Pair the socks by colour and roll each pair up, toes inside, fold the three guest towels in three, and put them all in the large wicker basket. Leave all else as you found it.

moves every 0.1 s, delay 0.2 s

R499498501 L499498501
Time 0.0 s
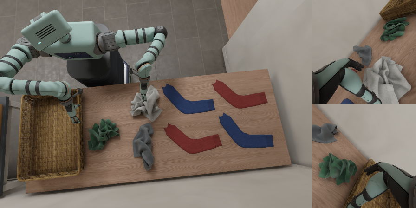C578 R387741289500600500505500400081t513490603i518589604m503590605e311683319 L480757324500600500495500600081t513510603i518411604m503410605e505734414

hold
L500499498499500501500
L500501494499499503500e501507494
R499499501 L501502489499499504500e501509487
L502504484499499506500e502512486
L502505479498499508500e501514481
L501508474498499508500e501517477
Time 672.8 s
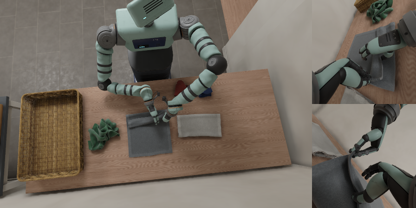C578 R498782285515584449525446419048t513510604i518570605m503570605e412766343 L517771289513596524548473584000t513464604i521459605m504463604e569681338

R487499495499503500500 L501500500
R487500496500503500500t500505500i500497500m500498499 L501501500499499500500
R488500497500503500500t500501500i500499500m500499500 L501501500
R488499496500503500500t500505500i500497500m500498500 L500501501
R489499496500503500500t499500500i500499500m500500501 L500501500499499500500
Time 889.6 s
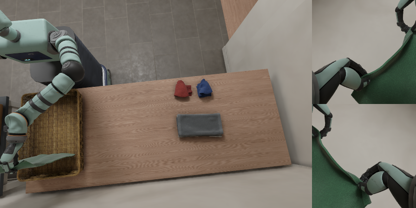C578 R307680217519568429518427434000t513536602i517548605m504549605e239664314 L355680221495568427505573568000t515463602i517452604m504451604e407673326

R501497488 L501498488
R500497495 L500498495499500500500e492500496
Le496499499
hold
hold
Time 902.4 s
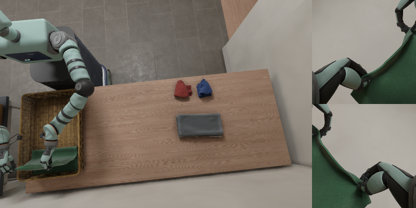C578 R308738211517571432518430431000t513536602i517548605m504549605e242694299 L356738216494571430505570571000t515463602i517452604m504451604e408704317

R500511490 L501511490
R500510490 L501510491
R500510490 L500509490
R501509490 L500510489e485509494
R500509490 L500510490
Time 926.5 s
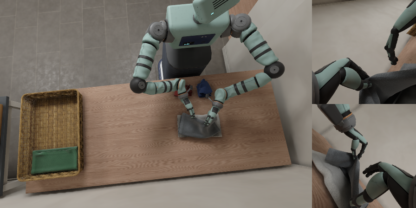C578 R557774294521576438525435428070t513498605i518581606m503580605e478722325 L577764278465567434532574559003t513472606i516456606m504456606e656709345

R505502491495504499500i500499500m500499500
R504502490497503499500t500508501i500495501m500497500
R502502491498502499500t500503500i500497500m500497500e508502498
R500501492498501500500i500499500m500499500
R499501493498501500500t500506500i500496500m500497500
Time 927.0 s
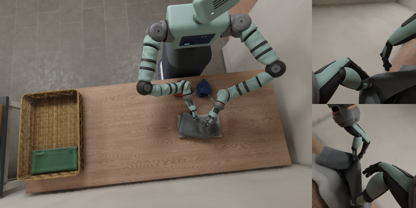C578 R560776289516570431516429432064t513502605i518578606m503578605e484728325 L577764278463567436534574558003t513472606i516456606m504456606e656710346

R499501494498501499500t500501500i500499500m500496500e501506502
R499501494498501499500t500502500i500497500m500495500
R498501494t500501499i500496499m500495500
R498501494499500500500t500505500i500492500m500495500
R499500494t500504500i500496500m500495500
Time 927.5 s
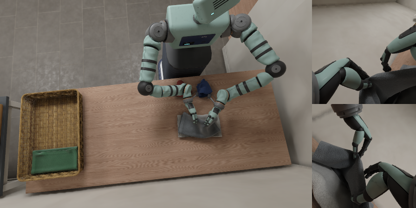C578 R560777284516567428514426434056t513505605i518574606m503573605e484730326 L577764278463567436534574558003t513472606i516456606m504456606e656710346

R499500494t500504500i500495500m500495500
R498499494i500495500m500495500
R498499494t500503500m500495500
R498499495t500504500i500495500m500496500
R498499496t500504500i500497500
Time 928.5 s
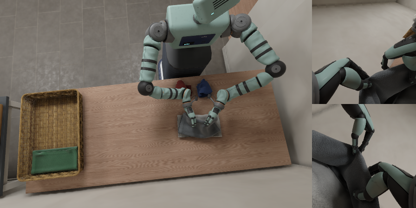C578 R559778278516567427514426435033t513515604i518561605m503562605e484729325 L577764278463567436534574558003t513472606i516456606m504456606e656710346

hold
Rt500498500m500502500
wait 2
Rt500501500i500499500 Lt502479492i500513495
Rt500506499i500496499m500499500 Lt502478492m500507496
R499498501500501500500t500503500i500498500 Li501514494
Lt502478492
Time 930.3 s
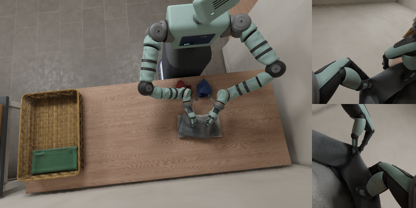C578 R559778278515567427514426434009t513531602i518551604m504554604e484729325 L577764278463567436534574558002t511472606i514458605m503457606e656710346

hold
Rt501508497i500493498m500498499
Rm500498500
R499497501500499500500t501509497
Rm500498500
R499498501500498500500i500492498m500497500
R499498501500496500500
R499497501500495500500t501510497 L500499501
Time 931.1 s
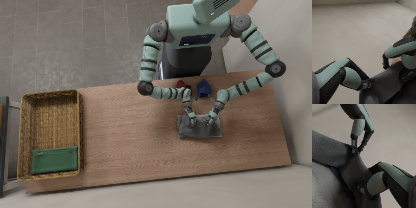C578 R559778278516567428515426434006t513532602i517550604m503552604e484728325 L577764278463567436534574558002t511472606i514458605m503457606e656710346

R499494501500495500500i499491497m500497499 L500500502
R499491501500494500500t501511496 L501502504500499500500
R498489500500494500500t501511496 L502503506
R497488500500494500500m500497499e490491501 L503504506499499500500
R497488500500494500500 L503505506500498500500
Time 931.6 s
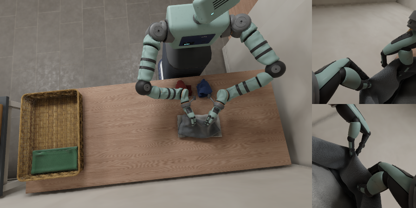C578 R559776278523567430521426436005t513532603i517550605m503551604e480722325 L578765279463567436533574558002t511472606i514458605m503457606e657711346

R498488500500495500500 L502505507500498500500
R498488500500496499500i500490497 L502504507500498500500
R498488500499497499500 L502504506500497500500
R499489500499497500500t501512496 L501505506501497500500
R499489500500497500500 L501505506501497500500
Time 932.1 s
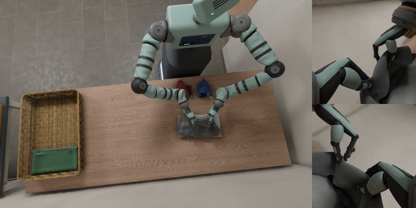C578 R558770278530567432527426438005t513532603i517550605m503550604e476717326 L579768282466567434531574559002t511472606i514458605m503457606e658714347

R498489500500497500500m500497499 L501505507501497499500
R498489500500497500500i500490496e499488500 L501505507501497499500e497502498
R499490500 L501504506501497499500
R499493500t501513495 L501502504501497499500
Ri499490496m501497499 L501501503
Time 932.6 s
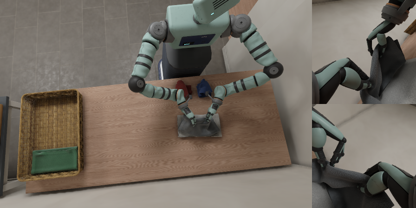C578 R557765277533567433530426440005t514532603i518549605m503550604e474711326 L580772285470568434528573562003t511472606i514458605m503457606e657716347

R499496501
hold
hold
hold
hold
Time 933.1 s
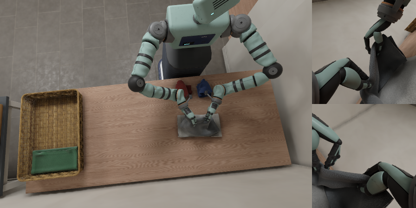C578 R558764277533567434530426440005t514532604i518549605m504550604e474711326 L580772286472569433527572563003t511473606i514458605m503457606e657717347

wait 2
L500499500t503480493i502510496m501506497
L500499499t502491497i502501499m500498499
L500498499501499500500t501494498i503498500
Lt500500498i502490500m500492499
R499498501 L499498500500499500500t500496499i502496499m500498499
Lt500502499i501492498m500493499
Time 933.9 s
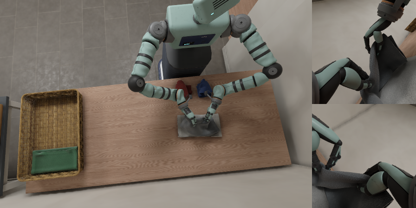C578 R557764277533567434530426440005t514532603i517549605m504550604e474711326 L580772285472570434527572564005t513472605i517454606m503453606e657717346

L500498501500499500500t500501499i501495498m500497500
L500498501501499499500t500508499i500490498m500493500
L500498501501499499500t500504500i500496500m500498501
L500498502501498500500t500508500i499495501m500493500
Li499499501m500496500
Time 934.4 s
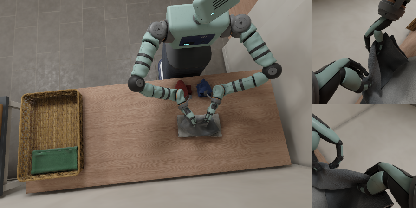C578 R557764277533567434530426440005t514532603i517549605m504550604e473711326 L580772285474570434526571565018t513475604i519443604m503446605e657717346

L500498502501499500500t500509500i499494501m500491500
L501498503501498499500t500503500i500499500m500497500
L501498503501498499500t500507500i500494500m500493500
L501499503501498499500t500503500i500498500m500498500
L502498504501497499500t500508500i500492500m500493500
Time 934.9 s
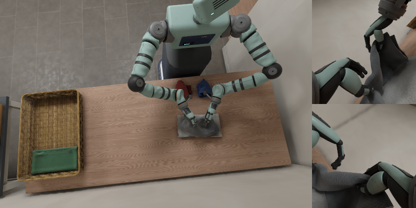C578 R557764277533567434530426440005t514532603i517549605m504550604e473711326 L580772286476572435524570568032t513483604i518438605m503438605e657717346

L502498505502497500500t500502500i500498500m500498500
L503499507502497500500t500507500i500493500m500493500
L505499508502497499500t500502500i500498500m500498500
L506499510503496499500t500507500i500493500m500493500
L506499510503496499500t500502500i500499500m500499500e503499502
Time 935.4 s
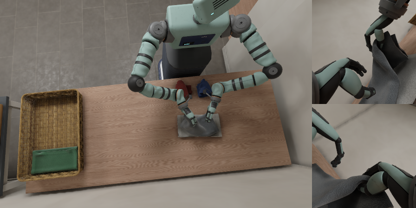C578 R557764277533567434530426440005t514532603i517549605m504550604e473711326 L582772288480574436521567571046t512490604i518431605m503431605e658717347

L505499509502497499500t500507500i500494500m500494500e501499501
L504499507501497500500i500495500m500495500
hold
hold
hold
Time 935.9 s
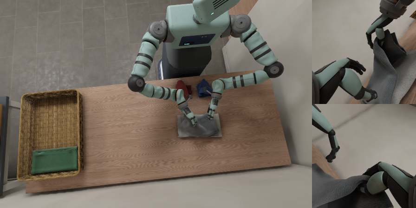C578 R557764277533567434530426440005t514532603i517549605m504550604e473711326 L585773292485577438517564575060t512497604i518424605m503424605e659717348

hold
R500495501
R500491501
R500487501500501500500
R500485500500502500500
R500483500500502500500
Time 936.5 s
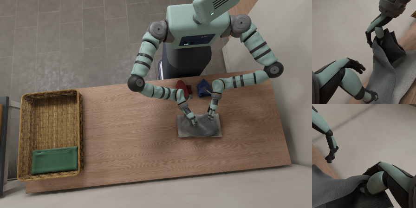C578 R557761277533567434530426440005t514532603i517549605m504550604e473709326 L585773292485577438517564575062t512498604i518423605m503423605e659717348

R500483500500502500500e502489500
R500484500e502489500
R500483500500502500500e501491500
R500483500e502492500
R500483500499502500500e502491500
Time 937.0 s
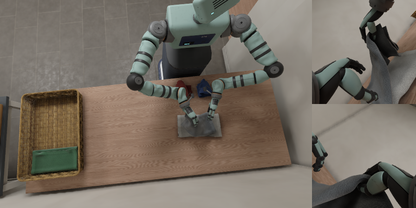C578 R557753276531567433528426439005t514532603i517549605m504550604e473704326 L585773292485577438517564575062t512498604i518423605m503423605e659717348

R500483500499502500500
R500483500500502500500
R500483500500502500500
R500484500
R500483500500502500500
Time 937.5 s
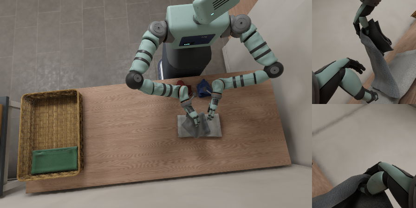C578 R557745276528567431525426438005t513532603i517549605m504550604e472699327 L585773292485577438517564575062t512498604i518423605m503423605e659717348

R500483500500502500500e503490501
R500483500500502500500e503490501
R500483500500502500500e503491501
R500484500500502500500e502492501
R500483500499502500500e500490502
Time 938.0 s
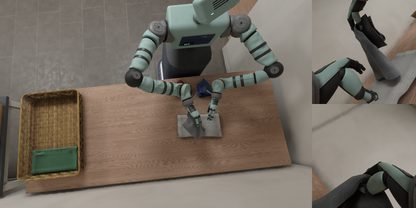C578 R557736275526567430523426437005t513532603i517549605m504550604e473693328 L585773292485577438517564575062t512498604i518423605m503423605e659717348

R499483500
R499483500500502500500
R500484499
R500484499500502500500
R500487500
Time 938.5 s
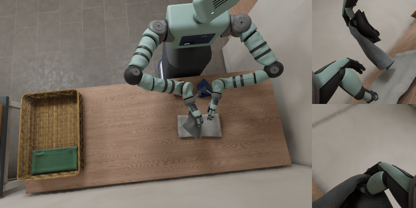C578 R557728274523567429521426436005t513532603i517549605m504550604e473688329 L585773292485577438517564575063t512498604i518423605m503423605e659717348

R499490500500501500500
R499493501
hold
hold
hold
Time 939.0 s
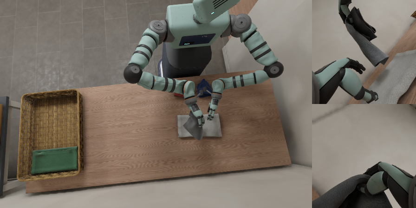C578 R557723273522567429520426436005t513532603i517549605m504550604e473687330 L585773292485577438517564575063t512498604i518423605m503423605e659717348

hold
hold
hold
hold
hold
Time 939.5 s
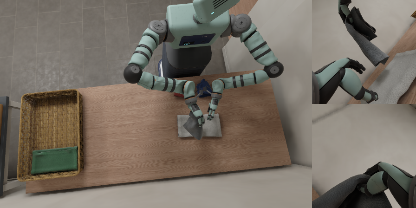C578 R557723273522567429520426436005t513532603i517549605m504550604e473687330 L585773292485577438517564575063t512498604i518423605m503423605e659717348

hold
hold
hold
hold
hold
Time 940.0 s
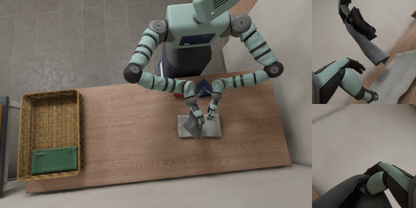C578 R557723273522567429520426436005t513532603i517549605m504550604e473687330 L585773292485577438517564575063t512498604i518423605m503423605e659717348

hold
L500498501i500501500m500501500
R501498500500501500500 L501496501499498502500m501500500
R502498499500503500500 L501493502498497504500m500501500
R503497498499504500500 L502491503498495507500t500499500
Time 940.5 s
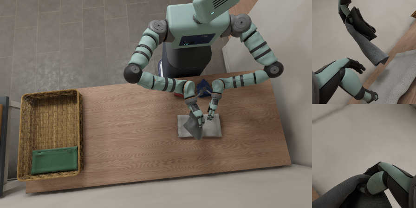C578 R557723273522567429520426436005t513532603i517549605m504550604e473687330 L585773292485577437517564575062t512498604i518423605m503423605e659717348

R503497498499504500500e512500496 L503489502497494510500i500501500m500501500
R503497498500505500500 L502488502496494511500e503511503
R504497498500505500500 L502488502496493511500t500499500m500501500e501512503
R504496498500505500500 L501488502496493511500e501517506
R503498498500505500500 L500490503496493510500t500498500i500501500m500501500e502524508
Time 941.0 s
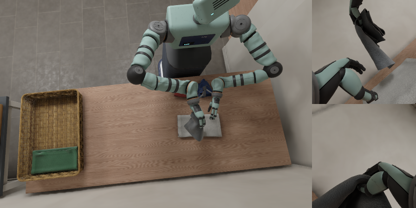C578 R559723271516567427514426435005t513532603i517549605m504550604e479686328 L586767292479570432498569572061t512498604i518424605m503424605e661723350

R503497498499505500500 L500489502496493510500m500501500e501527510
R504498498500504500500 L501490502496493511500i500501500m500501500e500528510
R504498498500504500500 L501491502496493511500m500501500e498528510
R503498499500505500500 L500492501496493510500i500501500m500501500e496530510
R503497499500505500500 L500491501495493510500e494530511
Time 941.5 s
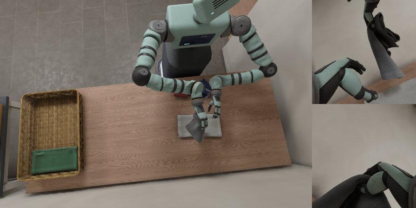C578 R561722269509567426509426434005t513532603i517549605m504550604e484687326 L586762293476561424474571565058t512496604i518425605m503425605e662737356

R504497500499505500500 L499492502495493511500e492529511
R504497500499505499500 L499493502496493511500e489528511
R503498500500504500500 L499494501496494511500t500499500m500501500e488529512
R503498500500504500500 L498494500496494510500e485528512
R503497499500504500500 L498494500496493510500e482527511
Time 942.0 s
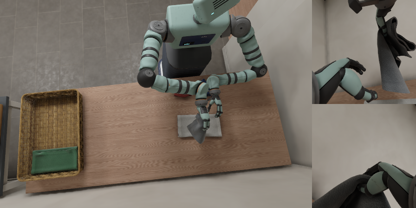C578 R563722268503567425502425433005t512532603i517549605m504550604e490688325 L586758293475550417451567555057t512496604i518426605m503426605e657754362

R504498500500504500500 L498494500496493511500e480525511
R504498500500504500500 L497494500496493511500i500501501e478524510
R503498500500503500500 L496494499495493510500e476522510
R503498500500503500500 L496494498495493510500i500501500e474521510
R504498501499504500500 L496494498496493511500e473519509
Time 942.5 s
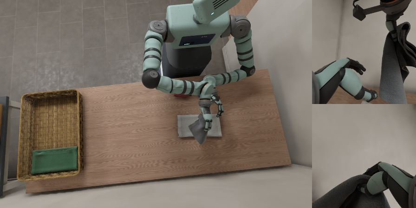C578 R565721267497567426497426433005t512532603i517549605m504550604e495689324 L586755292477539411432559543056t512495604i518426605m503426605e646768369

R503498500499504500500 L496495498496493511500e472517509
R504498500500504500500 L495495497496493510500e470515509
R504497501500504499500 L495495496496493510500e470513507
R504498502500504499500 L495496497496493511500e472509504
R503498501500504500500 L494496497496493511500
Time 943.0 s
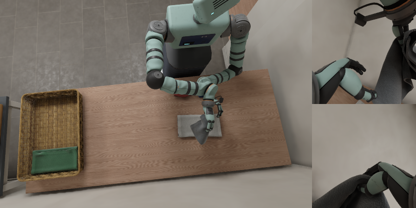C578 R567721267491567426492425434005t512532603i517549605m504550604e501691324 L584753290483528406416546529056t512495604i518427605m503426605e630777374

R504498501500503500500 L494497496496493510500
R504498501500503500500 L494497496497494510500
R503498501500503500500 L495497497497495508500
R502498501499502500500 L497498498498496506500
L498498500499498503500
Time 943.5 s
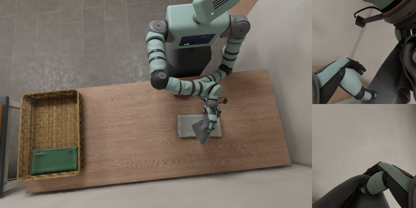C578 R569721267487567427488426434005t512532603i517549605m504550604e506692324 L581751287490519402406530515056t512495604i518427605m503427605e617779374

R500498502500501500500 L499498501
hold
hold
hold
hold
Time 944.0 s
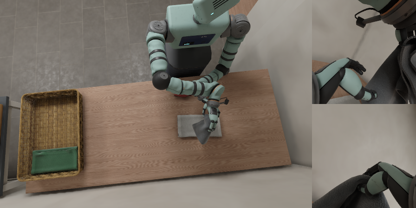C578 R569721267485567427486426435005t512532603i517549605m504550604e506693324 L580751286493517402404526512056t512495604i518427605m503427605e615779374

hold
hold
hold
hold
hold
